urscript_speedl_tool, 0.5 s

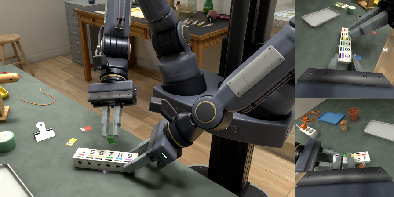R -90 376 564, -1 64 -77, -98 13 12, 14. L -40 438 539, -76 64 14, 17 -1 99, 40. Camera 1261, 0 46 89, 100 1 0

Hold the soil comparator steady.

speedl(in_tool([-0.009, 0.002, 0.044, -0.22, 0.37, -0.15]), a=5) # right
rq_move(230) # right
speedl(in_tool([-0.001, 0.000, 0.000, 0.00, 0.00, 0.00]), a=5) # left
rq_move(177) # left
